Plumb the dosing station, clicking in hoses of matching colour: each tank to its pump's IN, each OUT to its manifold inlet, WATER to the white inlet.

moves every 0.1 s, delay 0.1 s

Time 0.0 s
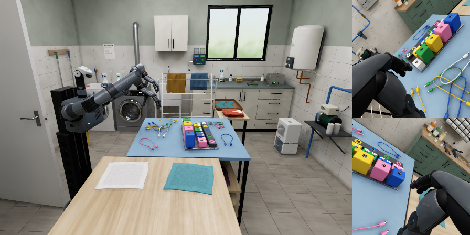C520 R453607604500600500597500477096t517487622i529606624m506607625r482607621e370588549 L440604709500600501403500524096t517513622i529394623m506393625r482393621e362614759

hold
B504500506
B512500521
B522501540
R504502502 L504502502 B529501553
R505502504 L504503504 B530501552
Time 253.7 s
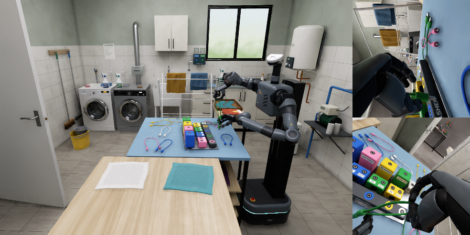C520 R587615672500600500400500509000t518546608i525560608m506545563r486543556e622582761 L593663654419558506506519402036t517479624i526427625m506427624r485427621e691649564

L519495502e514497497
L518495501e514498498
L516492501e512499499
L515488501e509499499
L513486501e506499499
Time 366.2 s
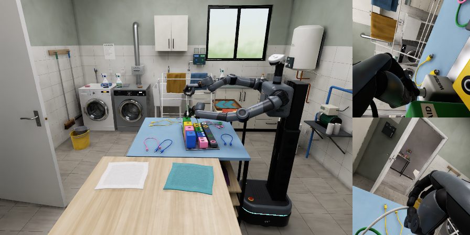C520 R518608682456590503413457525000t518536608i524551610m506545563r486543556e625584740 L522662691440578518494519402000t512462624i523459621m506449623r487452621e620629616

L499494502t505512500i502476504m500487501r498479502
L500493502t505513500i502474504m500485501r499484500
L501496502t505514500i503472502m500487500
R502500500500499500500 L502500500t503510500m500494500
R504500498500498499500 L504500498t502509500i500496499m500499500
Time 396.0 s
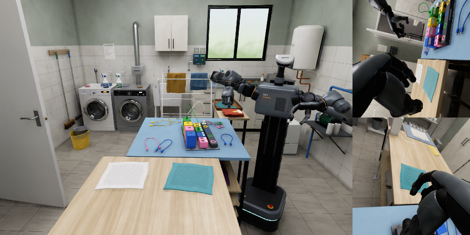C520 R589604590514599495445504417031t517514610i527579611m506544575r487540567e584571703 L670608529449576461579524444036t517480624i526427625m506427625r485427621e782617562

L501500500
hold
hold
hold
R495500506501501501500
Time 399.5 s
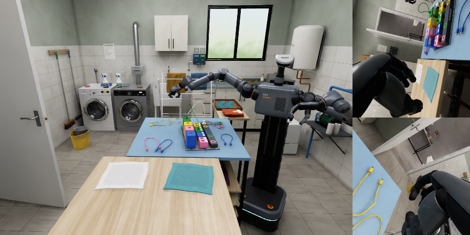C520 R490623716493591541401490505012t517526608i526566609m506544574r487540567e603569730 L670608529449576461579524443036t517480624i526427625m506427625r485427621e782617562

R481533527501503502500
R483537525
R485540523500501501500
R486544522
R486546521
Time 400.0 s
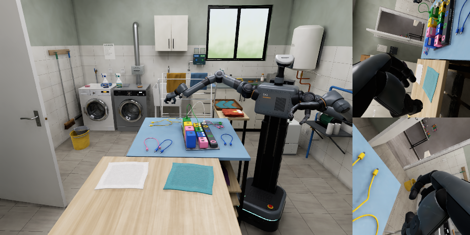C520 R481642730493590543401488509014t517526607i526567609m506544575r487540567e595574725 L670608529449576461579524443036t517480624i526427625m506427625r485427621e782617562

R487547521
R488545520
R490536515
R493524510
R497512505
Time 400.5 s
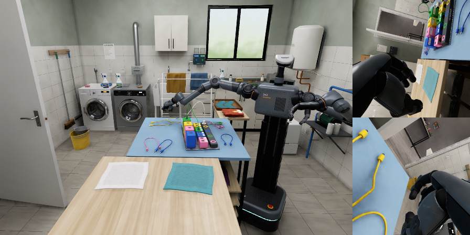C520 R474664741493590543401488509014t517526607i526567609m506544575r487540567e586586716 L670608529449576461579524443036t517480624i526427625m506427625r485427621e782617562

hold
hold
R500500499
R500503499
R504514495
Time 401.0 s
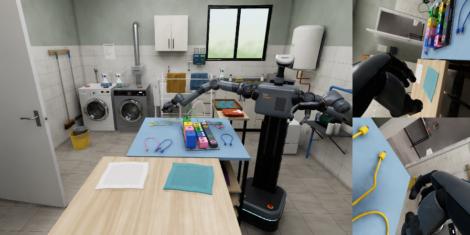C520 R474666741493590543401488509014t517526607i526567609m506544575r487540567e585589715 L670608529449576461579524444036t517480624i526427625m506427625r485427621e782617562

R507526490e499504497
R508532489500499500500e496508495
R507532490
R505528494
R502523498
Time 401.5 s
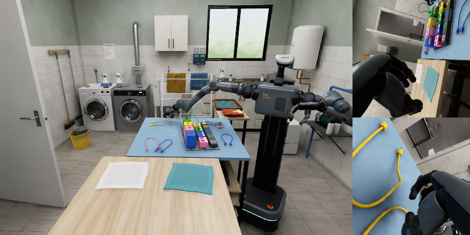C520 R477680737492590543401488508014t517526607i526567609m506544575r487540567e584593713 L670608529449576461579524444036t517480624i526427625m506427625r485427621e782617562

R500517500
R500514500
R500508500
R501504500
hold
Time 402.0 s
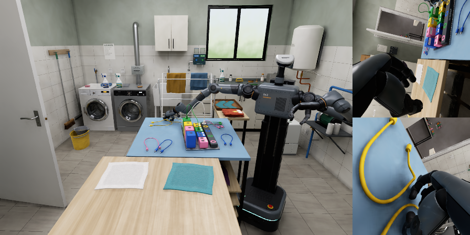C520 R477686737492590543401488508013t517527606i526567609m506544575r487540567e582599711 L671608529449576461579524444036t517480624i526427625m506427625r485427621e782617562

Rt501498502
Rt501501501i500497500
Rt500503501i499495500
Rt500503501
Ri500495500
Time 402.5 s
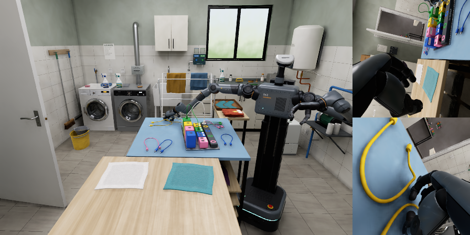C520 R478686737492590543401488508010t517528607i526564609m506544575r487540567e583598712 L671608529449576461579524444036t517480624i526427625m506427625r485427621e782617562

Rt501502501i500496501
Rt501502501i500496501
Rt501502500i500496500
Rt501503500i500495500
Rt501503500i500495500
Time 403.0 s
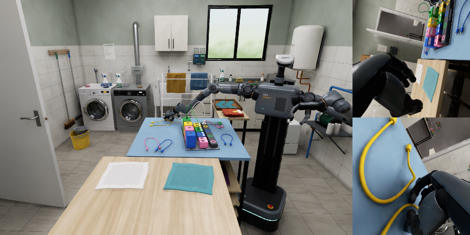C520 R477686737492590543401487508003t517531607i525558608m506544575r487540567e583598712 L670608529449576461579524444036t517480624i526427625m506427625r485427621e782617562

Rt501503501
Rt500504501i499496501
Rt500504500i499496501
Rt500504500
Rt500505500i499496500
